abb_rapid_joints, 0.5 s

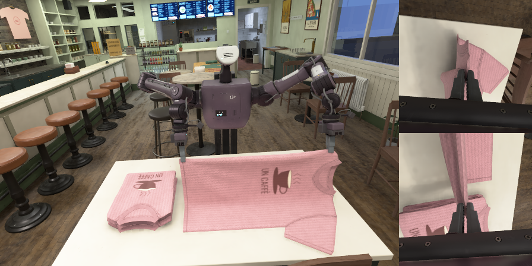R joints 132 40 -121 97 -74 19 -129, 556 -212 242, 25 2 -97, 97 7 25, 4. L joints -19 126 19 98 -66 25 35, 514 422 242, 26 2 -97, 96 6 26, 4. Torso joints 667. Base. Camera 1398 -60 752, -91 -8 -42, -5 100 -7
T_ROB_R: MoveAbsJ [131.9,39.6,-120.7,97.2,-73.9,19.4,-128.8], vmax, fine, tool0;
T_ROB_R: g_MoveTo 4.2;
T_ROB_L: MoveAbsJ [-19.1,126.2,19.5,98.4,-65.9,25.1,34.6], vmax, fine, tool0;
T_ROB_L: g_MoveTo 3.7;
Set_torso [667.1];
Set_base [0.0,0.0,0.0];

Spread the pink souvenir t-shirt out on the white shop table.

T_ROB_R: MoveAbsJ [132.5,31.1,-122.4,82.2,-74.9,26.0,-135.6], vmax, fine, tool0;
T_ROB_R: g_MoveTo 1.7;
T_ROB_L: MoveAbsJ [-26.2,135.5,22.9,85.0,-64.9,33.7,31.9], vmax, fine, tool0;
T_ROB_L: g_MoveTo 2.5;
